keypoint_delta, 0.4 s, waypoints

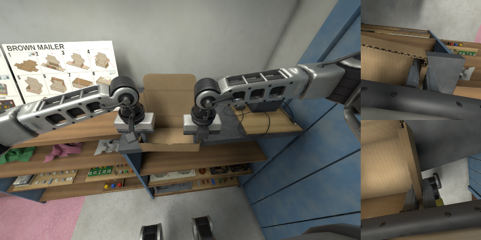R 64 385 260, 0 100 0, 100 0 2, 9. L -136 382 264, 0 100 0, -100 0 1, 9. Base. Camera 1234, 0 72 70, 100 0 0

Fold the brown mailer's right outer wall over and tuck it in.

R488500565505499498496499502 L485504548503500497494500501 B500500500
